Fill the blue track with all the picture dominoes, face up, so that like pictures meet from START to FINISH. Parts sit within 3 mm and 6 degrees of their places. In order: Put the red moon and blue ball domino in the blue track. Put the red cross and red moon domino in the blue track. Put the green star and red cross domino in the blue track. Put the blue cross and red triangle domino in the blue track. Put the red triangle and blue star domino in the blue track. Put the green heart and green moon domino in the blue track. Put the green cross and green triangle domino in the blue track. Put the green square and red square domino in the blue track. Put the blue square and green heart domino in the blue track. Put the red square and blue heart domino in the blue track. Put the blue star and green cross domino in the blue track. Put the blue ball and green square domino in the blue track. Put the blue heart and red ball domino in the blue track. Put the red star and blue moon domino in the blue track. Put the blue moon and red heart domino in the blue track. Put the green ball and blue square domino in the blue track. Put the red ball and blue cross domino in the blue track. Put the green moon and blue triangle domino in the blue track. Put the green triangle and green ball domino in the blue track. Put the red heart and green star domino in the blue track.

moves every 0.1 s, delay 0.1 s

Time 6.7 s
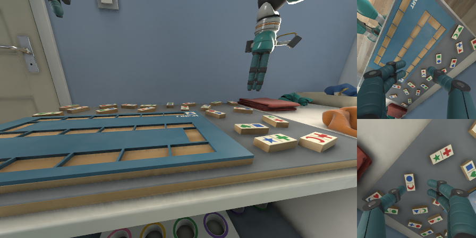C517 R558504355497600501449500414044t500469645i512530647m488530647e597446290 L437463315508600505432502573044t500531645i512470646m488470646e375431272 E506517

R497526513 L446504470497494504500
R499516505 L448510471497495504500
R500508501 L457521476497496503500
R500503500500500500500 L469528483498497502500
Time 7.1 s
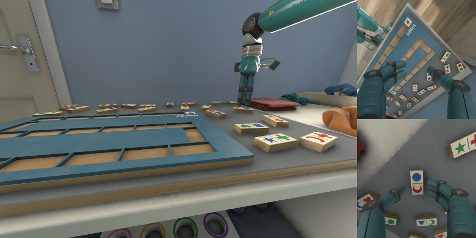C517 R556517362500600500453500412044t500469645i512530647m488530647e590453295 L414465302502600502426500567044t500531645i512470646m488470646e364441255 E506517

L483527491499498502500
L494520496499499501500
L499511499
hold
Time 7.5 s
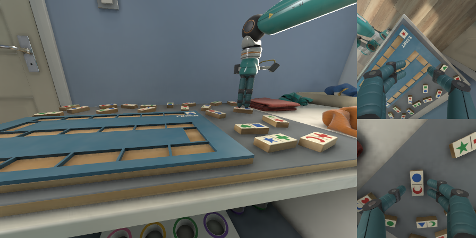C517 R556517362500600500453500412044t500469645i512530647m488530647e590453295 L405476297500600500424500565044t500531645i512470646m488470646e361448245 E506517

hold
hold
R500507499t500504501i500495500m500495500
R500514499
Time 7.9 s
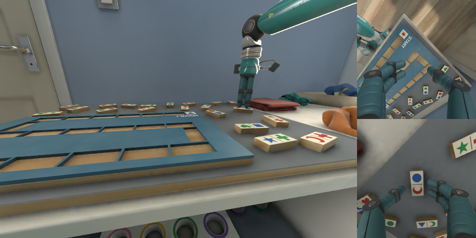C517 R556517362500600500453500412044t500469645i512530647m488530647e590453295 L405476297500600500424500565044t500531645i512470646m488470646e361448245 E506517

R500514499t500504500i500495500m500495500
R500508500t500506500i500495500m500495500
R500503500t500506500i500495500m500495500
Ri500495500m500495500
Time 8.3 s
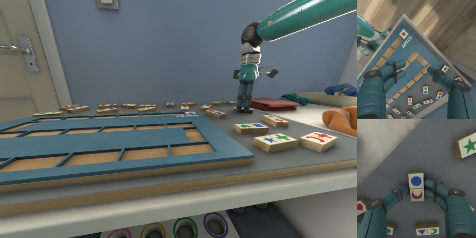C517 R556522362500600500453500412032t500475646i512524647m488524647e590455295 L405476297500600500424500565044t500531645i512470646m488470646e361448245 E506517

Rt500506500i500495500m500495500
R501499500t500502500i500499500m500499500
R500493500t500506498i500496499m500496499
R499485498500499500500t500509496i500493497m500493497
R493478491500497500500t500512496i500491497m500491497
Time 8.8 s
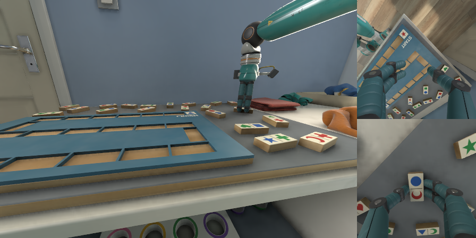C517 R556521362500600500453500412027t500478646i512522647m488522647e591455295 L405476297500600500424500565044t500531645i512470646m488470646e361448245 E506517

R485476481500495500500t500511496 L500500500
R473483467500491500500t500512496i500491497m500491497
R464492455500488500500
R459497448499487500500
